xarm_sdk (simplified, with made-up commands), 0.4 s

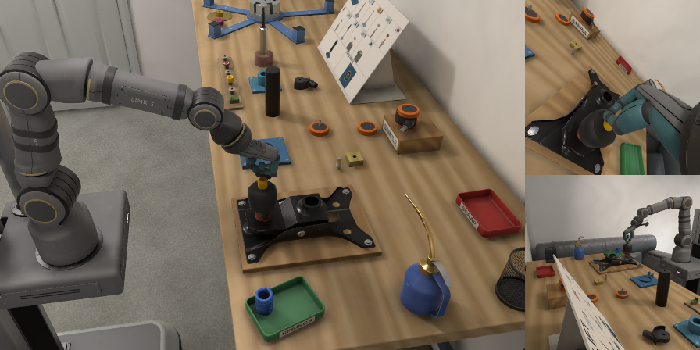R 509 -36 152, 0 1 -100, 100 -9 0, 0, tips 18 41 99, 15 42 102, 5 37 54. Base. Camera 392 -817 817, 11 76 -64, 99 -15 -1
arm.set_servo_cartesian([508.6, -35.6, 152.0, -179.7, -0.3, 84.6])
arm.set_gripper_position(0)
arm.move_thumb(18.4, 40.7, 98.8)
arm.move_index(15.3, 41.8, 102.3)
arm.move_middle(5.1, 36.8, 54.2)
base.move(0.0, 0.0, 0.0)

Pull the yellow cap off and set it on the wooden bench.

arm.set_servo_cartesian([507.4, -44.6, 153.5, -179.8, 0.1, 84.2])
arm.set_gripper_position(79)
arm.move_thumb(12.7, 20.6, 104.2)
arm.move_index(13.3, 57.1, 105.6)
arm.move_middle(5.1, 36.7, 61.0)
base.move(0.0, -0.2, 0.0)
